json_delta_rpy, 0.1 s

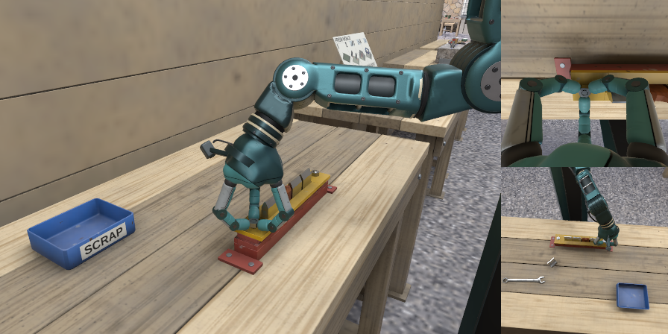R 372 31 48, 0 0 -100, -81 -59 1, 16, tips 0 -16 136, 14 8 136, -15 9 136. Base. Camera 301 563 389, 13 -91 -40, -99 -15 1

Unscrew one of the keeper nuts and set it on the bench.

{"arm": {"rotation": {"roll": 0.0, "pitch": 0.1, "yaw": 4.6}, "grip": 0.00, "thumb": {"thumb_x": 0.0, "thumb_y": 1.5, "thumb_z": -1.1}, "index": {"index_x": -2.3, "index_y": -1.5, "index_z": -1.5}, "middle": {"middle_x": 2.1, "middle_y": -1.1, "middle_z": -1.5}}}
